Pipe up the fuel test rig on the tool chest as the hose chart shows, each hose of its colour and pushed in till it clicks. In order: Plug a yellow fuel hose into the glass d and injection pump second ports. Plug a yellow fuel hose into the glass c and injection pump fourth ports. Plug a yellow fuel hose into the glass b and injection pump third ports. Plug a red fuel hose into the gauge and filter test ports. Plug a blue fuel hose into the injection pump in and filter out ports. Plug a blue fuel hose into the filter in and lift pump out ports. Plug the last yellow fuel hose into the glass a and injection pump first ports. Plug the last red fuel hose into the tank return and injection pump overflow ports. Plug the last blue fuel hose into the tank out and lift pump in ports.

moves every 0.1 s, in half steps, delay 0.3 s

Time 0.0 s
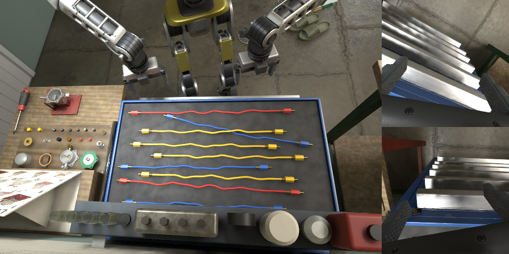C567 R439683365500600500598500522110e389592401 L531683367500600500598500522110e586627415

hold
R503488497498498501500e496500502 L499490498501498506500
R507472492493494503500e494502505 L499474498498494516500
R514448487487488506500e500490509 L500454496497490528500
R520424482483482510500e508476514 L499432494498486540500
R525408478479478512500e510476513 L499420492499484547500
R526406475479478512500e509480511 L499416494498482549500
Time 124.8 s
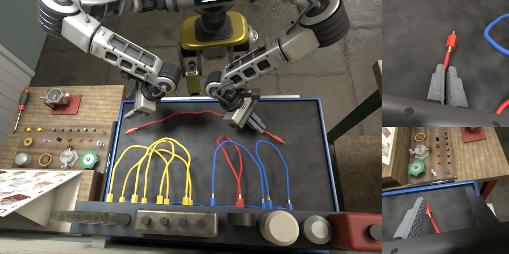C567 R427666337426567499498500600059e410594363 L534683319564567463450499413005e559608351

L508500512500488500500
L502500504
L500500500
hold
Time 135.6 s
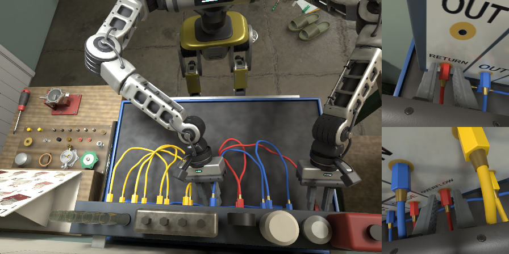C567 R492670262519562424406535505024e429614347 L559670258496566425400500506025e594616361

R482426528500500504500 L499476513500494500500
R493442523499500507500e496460520 L499456522500492500500
R501462517497500512500 L496432539500486500500
R503482512495502518500 L497420556502478499500e509448529
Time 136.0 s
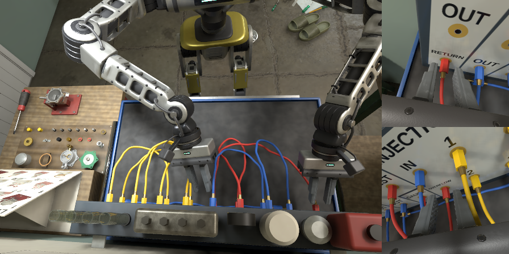C567 R486656270519562424406534504024e419605353 L559665262496566425400500505025e597613363

R503496512494502525500 L496432574502470499500e508446532
R504504514492502530475 L495456590502466499500e505452531
R505528515492502530500 L494472595502464499500
R505550515493502527500 L496478589500466500500
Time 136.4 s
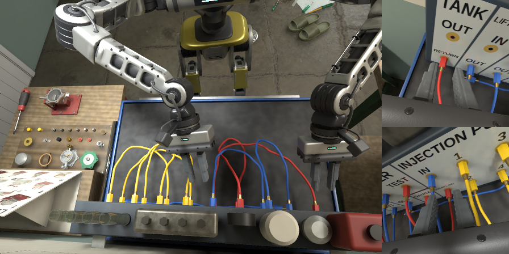C567 R486647274513562422404526504024e420598356 L559652270504566425400500495025e599605368

R503556512494500520500 L496486565502474499500
R501548506497500512500 L497488541502482499500
R499528503498500505500 L498494521
R500510500
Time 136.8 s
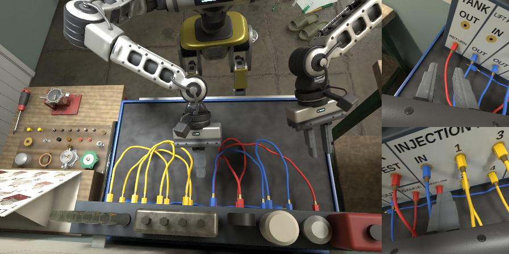C567 R486652277499558419400505504000e427597354 L558644289522566429405500470025e600596374

hold
hold
hold
hold
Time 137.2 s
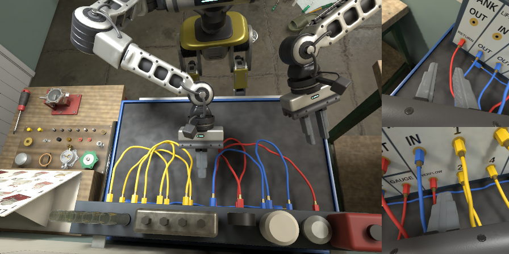C567 R486659278496556418400499504000e429599352 L557643295528567431407500463025e600594375

hold
R497500499
hold
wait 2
R500518485496500500500
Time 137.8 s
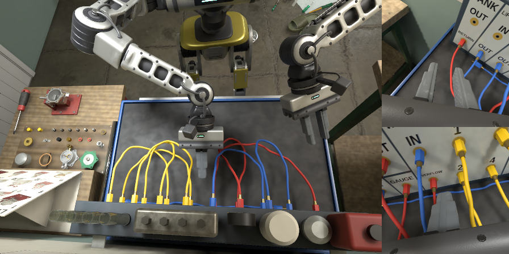C567 R486659278496556418400499504000e429599352 L557643295528567431407500463025e600594375

R499538468489502500500
R496556453487502501500e515554476
R496560447485500500500e510572474
R497560449
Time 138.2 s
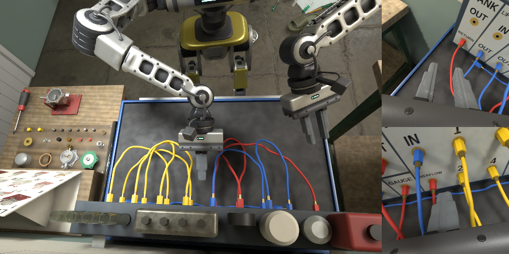C567 R486661276496554416400500505000e429600352 L557643295528567431407500463025e600594375

R497558455496500500500
R498550461
R498542470e509544491 L500500500
R499534483e504538494
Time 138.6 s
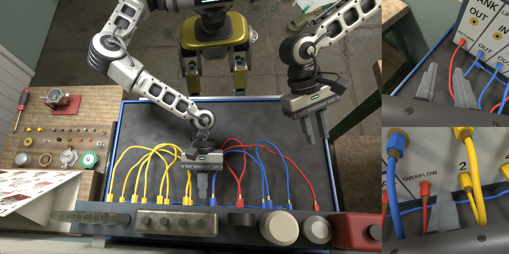C567 R485674265495548412400500505000e433613347 L557643295528567431407500463025e600595375

R498526490e498532496
R499518498
R500512504
R499510518
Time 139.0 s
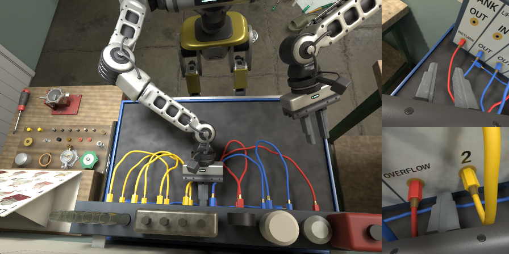C567 R485682260495547412400500505000e435622345 L557643295528567431407500463025e600594375

R501510530
R500510535
R501508530
R501502517
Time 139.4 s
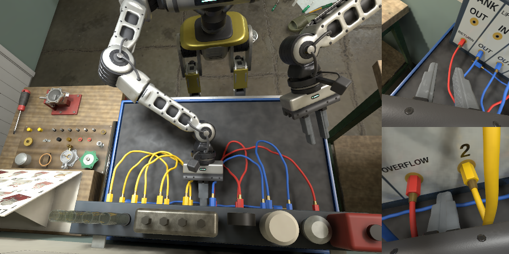C567 R485682261495547412400500506000e434624345 L557643295528567431407500463025e600595375

R501496502
R501496487
R498498477
R499508483
